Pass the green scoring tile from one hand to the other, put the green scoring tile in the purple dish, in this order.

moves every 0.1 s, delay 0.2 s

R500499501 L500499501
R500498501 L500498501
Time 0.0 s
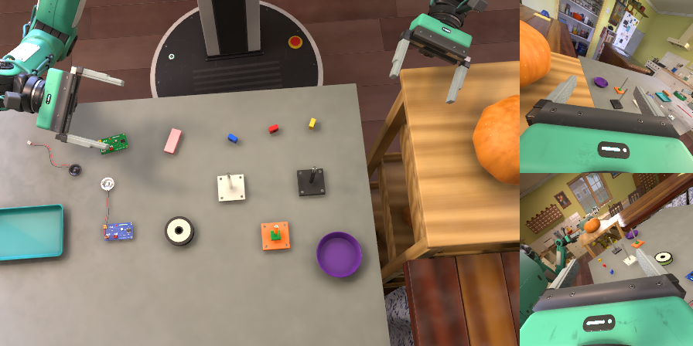C573 R431759354597507475474534409110e373823432 L574761368465507407409475532110e586820487

R500495501e500495500 L500495501e500496500
R500490501e500490500 L500490501e499490500
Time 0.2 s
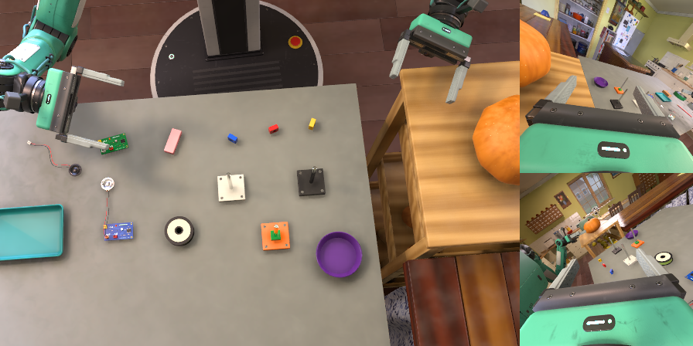C573 R431759354597507475474534409110e373823432 L574761368465507407409475532110e586820487

R500485501e501485501 L500485501e499485500
R499482501e501482500 L500481501e500482500
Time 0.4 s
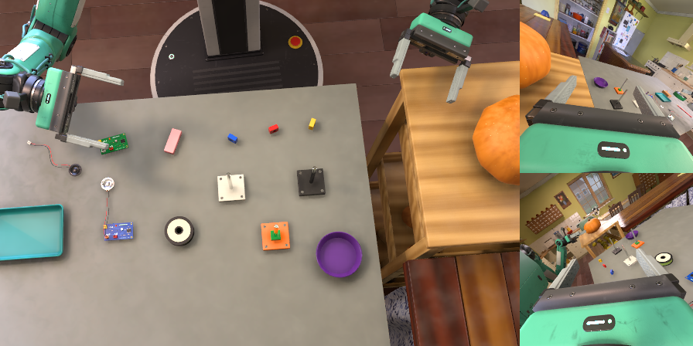C573 R431757354597507475474534409110e373821432 L574759368465507407409475532110e586818487

R499478501e500479499 L499477501e501479499
R500473501e498477497 L499474501e503478498
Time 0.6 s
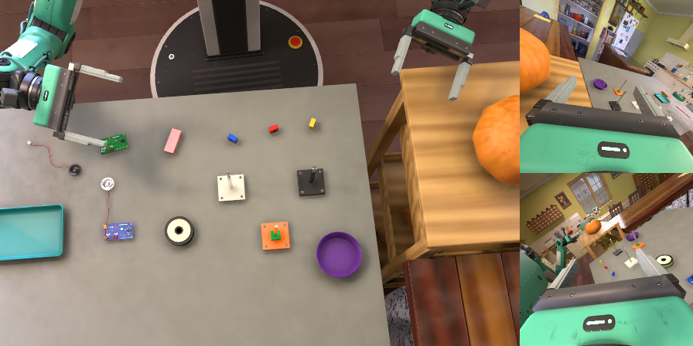C573 R431754354597507475474534409110e373819432 L574757368465507407409475532110e586816487

R500471501e497476495 L500472501e504477496
R500475501e499477498 L500475501e502478498
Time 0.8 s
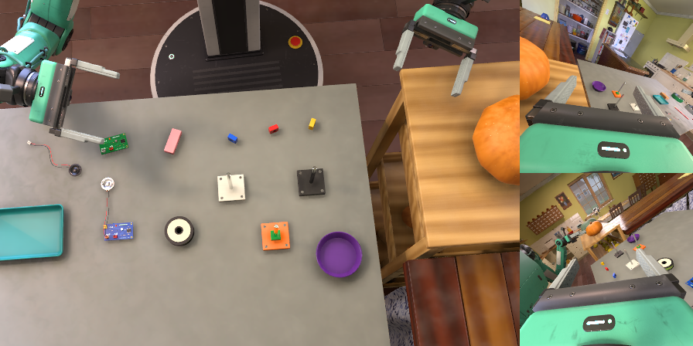C573 R431749354597507475474534409110e373815432 L574751368465507407409475532110e587812486

R500478502e500479501 L500478501e500478500
R500479502e501479501 L500479502e499479501
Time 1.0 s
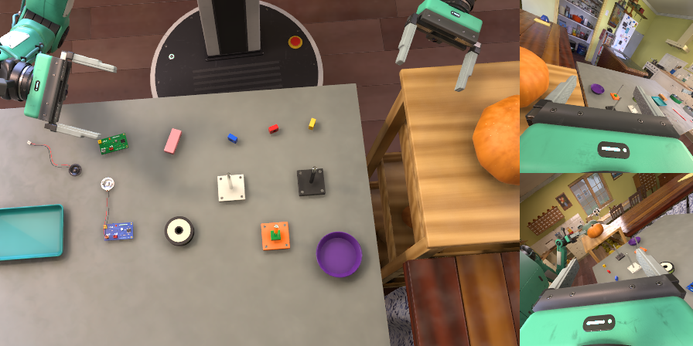C573 R431743354597507475474534409110e373809431 L574746368465507407409475532110e587807486

R500478501e500479500 L500477502e500479500
R500477501e500478499 L500477501e501479499
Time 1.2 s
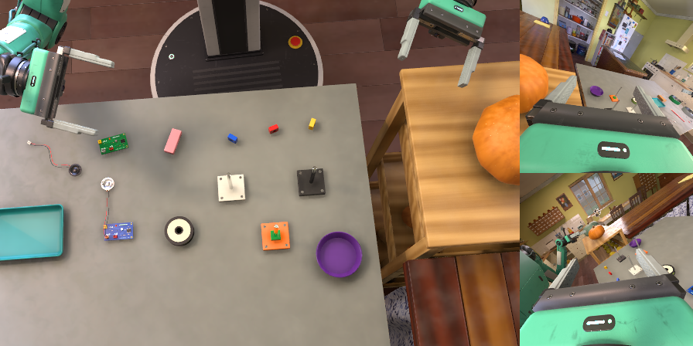C573 R431739354597507475474534409110e373805431 L574741368465507407409475532110e588802486

R499478501e500479500 L500478500e500479499
R499478501e500479500 L500478501e500479499
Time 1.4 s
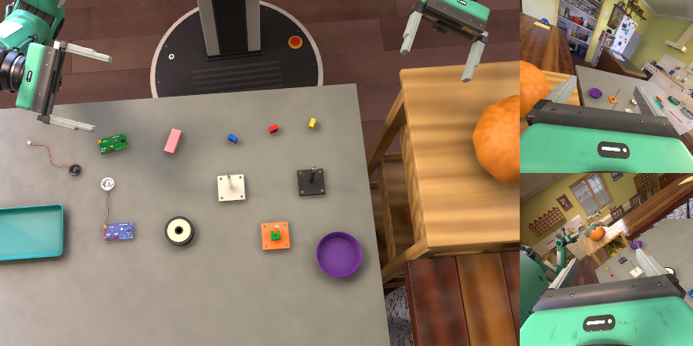C573 R431734354597507475474534409110e373800431 L574736368465507407409475532110e587798486

R500479501e500479500 L500478502e500479500
R500479501e501479500 L500479502e499479501
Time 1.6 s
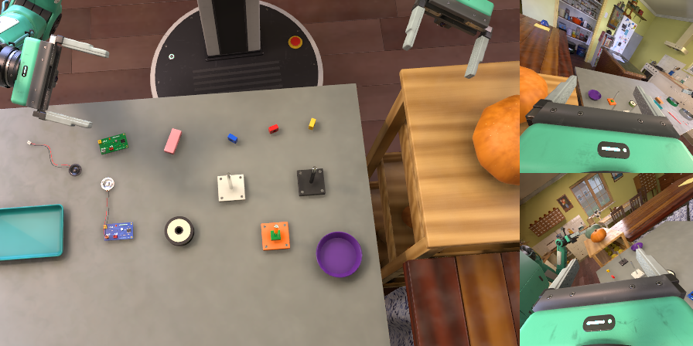C573 R431730354597507475474534409110e372796431 L574732368465507407409475532110e588793485

R500478501e501479500 L499479501e500479500
R500478501e500479500 L499479501e500479500
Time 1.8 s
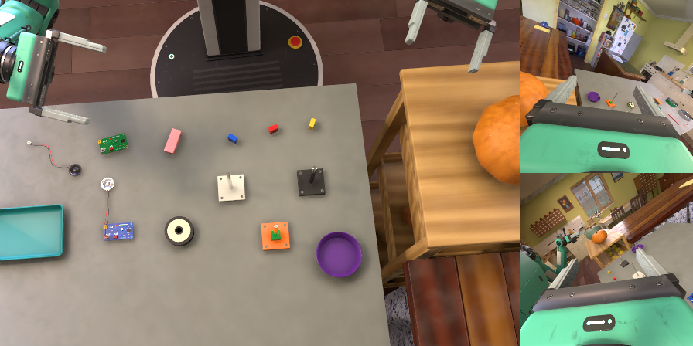C573 R431725354597507475474534409110e372791431 L574727368465507407409475532110e588789485

R500478501e499479499 L500477501e501479499
R500479502e500479500 L500478501e500479500
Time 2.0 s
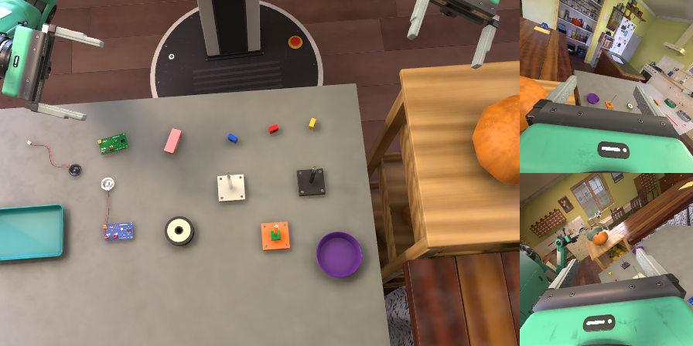C573 R431720354597507475474534409110e373784431 L574722368465507407409475532110e588782486

R500478502e501479500 L500478501e500479500
R500478501e501479500 L500479501e499479500
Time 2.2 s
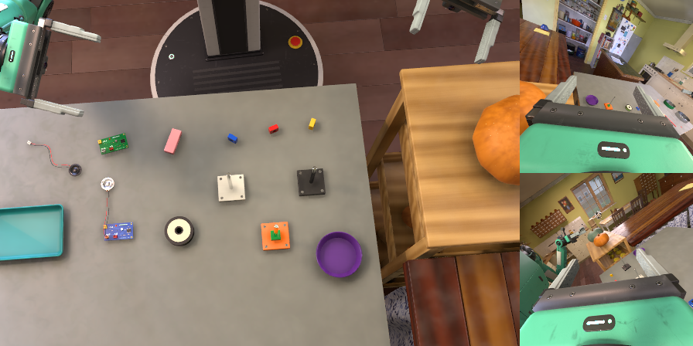C573 R431716354597507475474534409110e372782431 L574718368465507407409475532110e588780486

R499477501e500478499 L500477501e500479499
R499478501e500478500 L500478501e500479500
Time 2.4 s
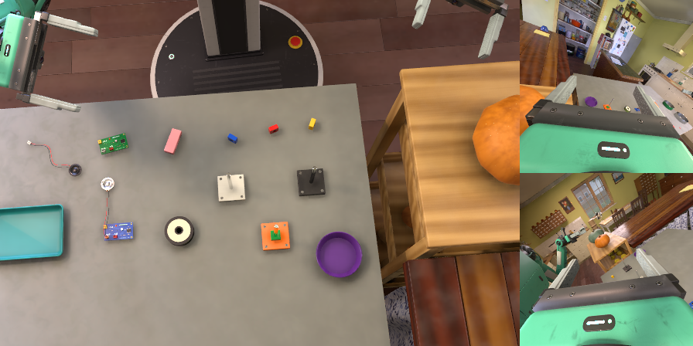C573 R431712354597507475474534409110e373778431 L574714368465507407409475532110e588775486

R500479501e500479500 L500478501e500479500
R500478501e500479500 L500478502e500479500
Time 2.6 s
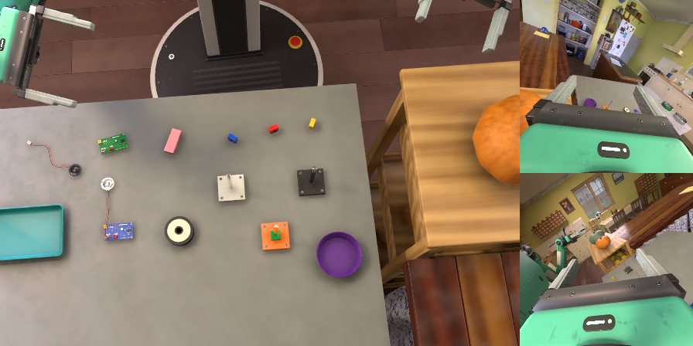C573 R431706354597507475474534409110e373771431 L574708368465507407409475532110e588769486

R500478501e500479500 L499478502e500479500
R500478502e500479500 L499478501e500479500
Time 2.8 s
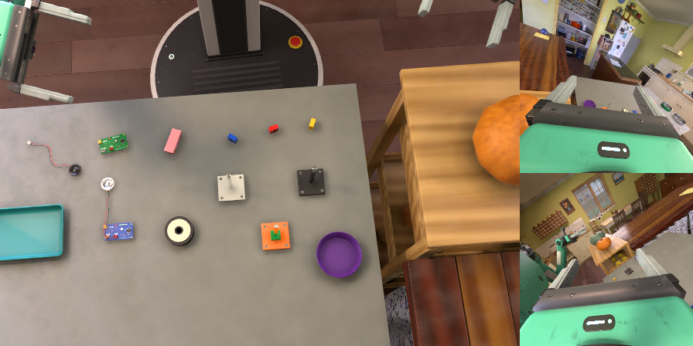C573 R431703354597507475474534409110e373769431 L574705368465507407409475532110e588766486

R500480502e501479501 L500480501e499479501
R499483501e502480503 L500483501e496480503
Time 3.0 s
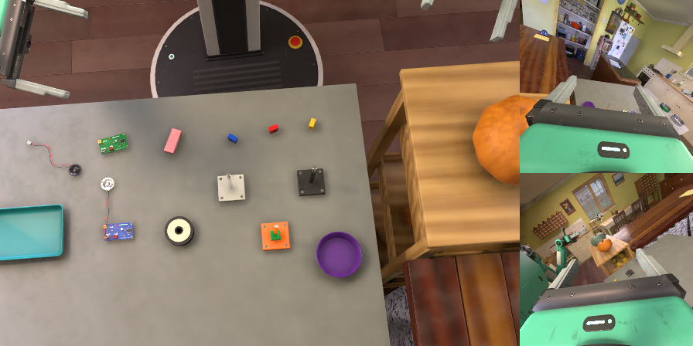C573 R431698354597507475474534409110e373764431 L574701368465507407409475532110e588762486

R499488501e502485504 L500488502e495484503
R500493501e501492502 L500492502e498491501
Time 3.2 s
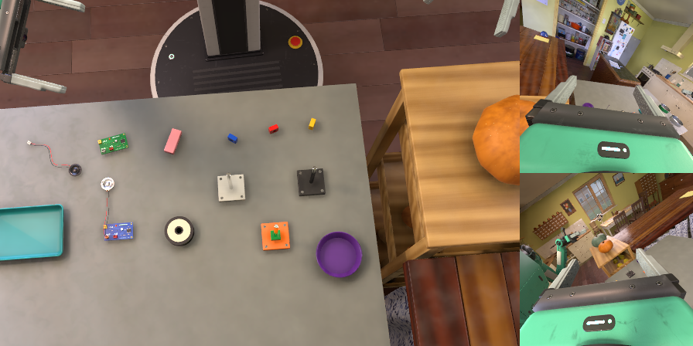C573 R431694354597507475474534409110e373760431 L574697368465508407409475532110e587757486

R500496501
hold
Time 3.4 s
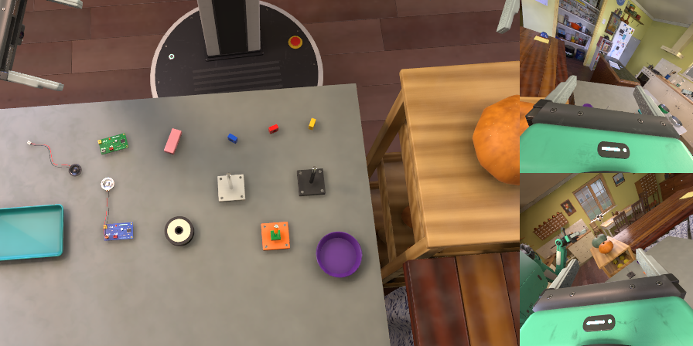C573 R431692354597507475474534409110e373756432 L574695368465508407409475532110e586754487

hold
hold
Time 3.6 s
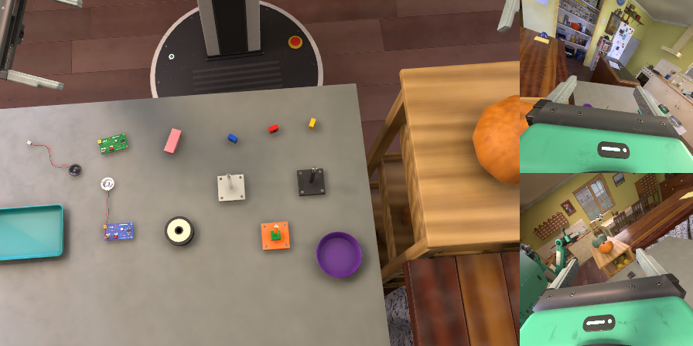C573 R431692354597507475474534409110e373755432 L574694368465507407409475532110e586753487

hold
R506508497499499502460
R514519490498497504460
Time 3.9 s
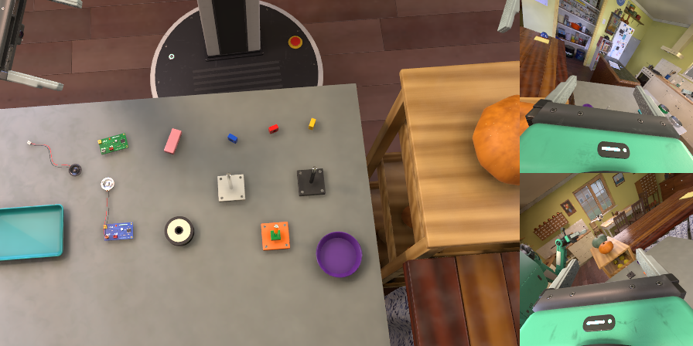C573 R431692354597507475474534409110e373755432 L574694368465507407409475532110e586753487

R522529484497496505460
R526535480496495506462 L500500500
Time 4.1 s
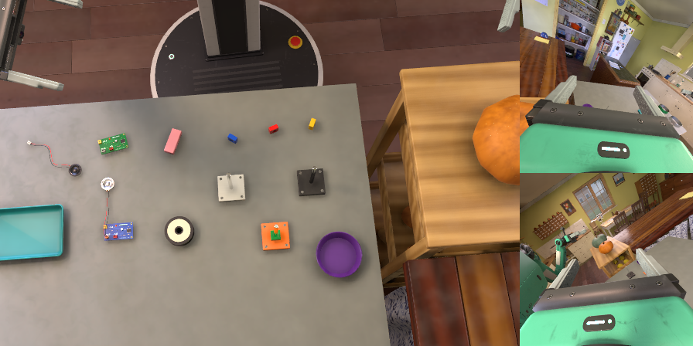C573 R432693354597508476475533409104e373756432 L574694368465507407409475532110e586753487

R528539478496495507500e514504487
R527540478496495507500e515503486
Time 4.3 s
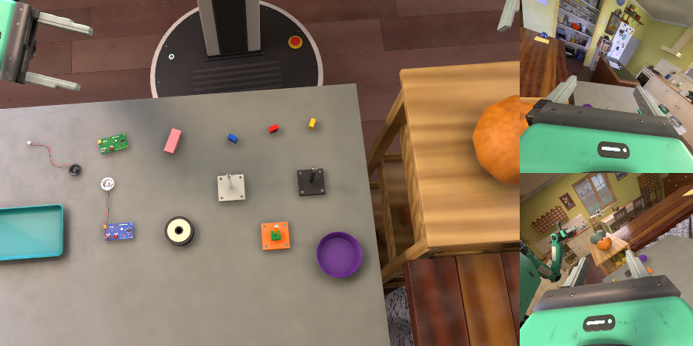C573 R436699350597511479476530408066e375756430 L574694368465507407409475532110e586753487

R527541479497495507500e514502486
R527541480497495507500e513501485
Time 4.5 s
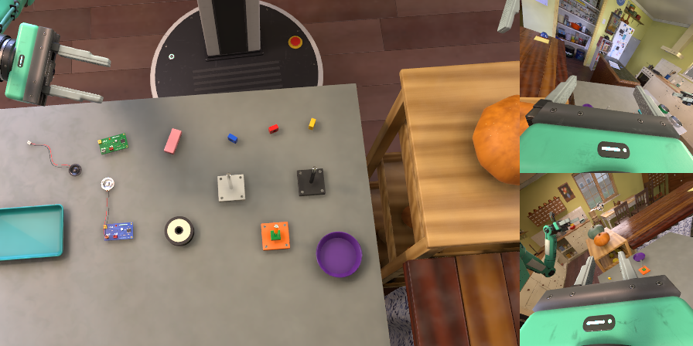C573 R443707345597515482479526406044e378757427 L574694368465508407409475532110e586753487

R527542480497495507500e514501485
R527541480496495507500e515501484
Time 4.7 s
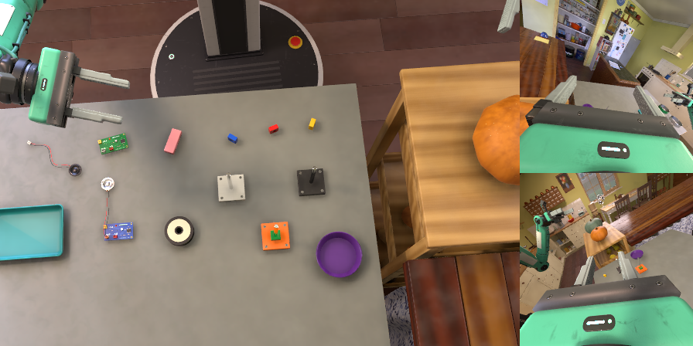C573 R448716340597519485481523405044e381757425 L574694368465507407409475532110e586753487

R527542480496495507500
R526542480496495507500
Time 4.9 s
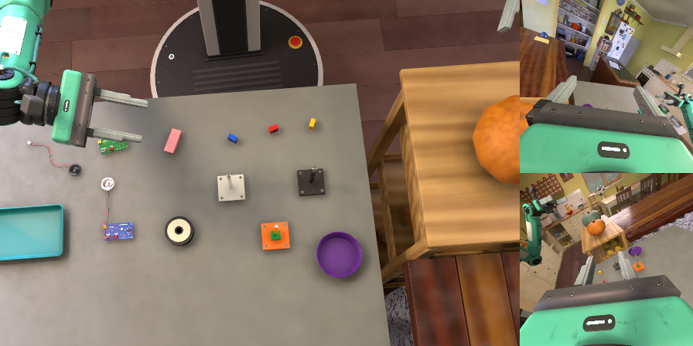C573 R454725336597523489484520403044e384758421 L574694368465507407409475532110e586753487

R526542481497496506500
R527542481497496506500
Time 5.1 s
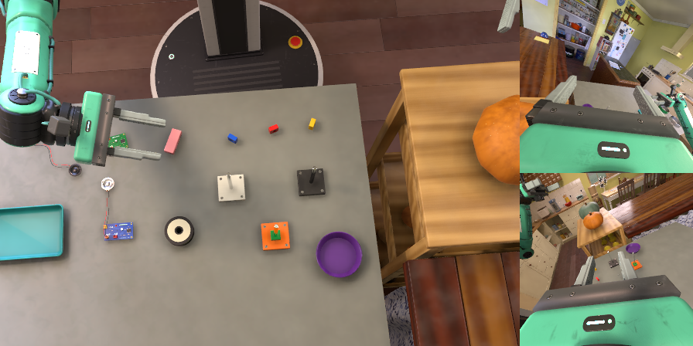C573 R460734331596528492487517402044e387758418 L574694368465507407409475532110e586753487

R527542482496495507500e520498480
R526542482496495507500e522497479
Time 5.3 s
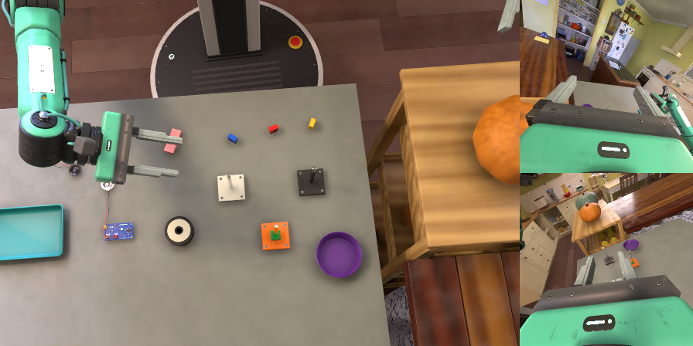C573 R467746326594533495490514401044e392757412 L574694368465507407409475532110e586753487

R526543482496495507500e522496479
R526543483496495508500e521494478
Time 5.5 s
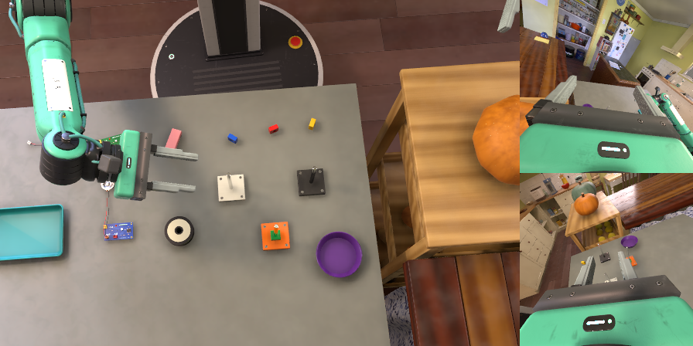C573 R472753322593536498493511401044e394757410 L574694368465507407409475532110e586753487

R526543484496495508500e522493477
R526543485496495508500e524491477
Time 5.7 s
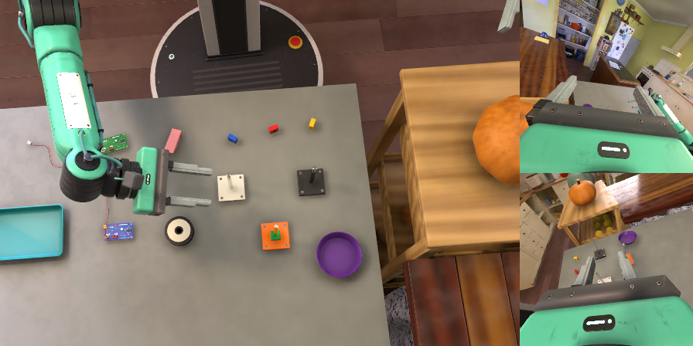C573 R477762318591541500497508400044e399756406 L574694368465507407409475532110e586753487

R527543486495494508500e526490476
R527543487495494508500e527488476
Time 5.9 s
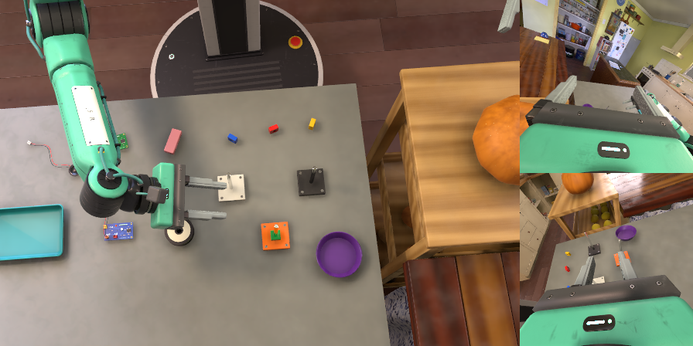C573 R483771314589546503500505400044e403755401 L574694368465507407409475532110e586753487

R525542490497497506500e528489480
R522537493499499503500e527491486
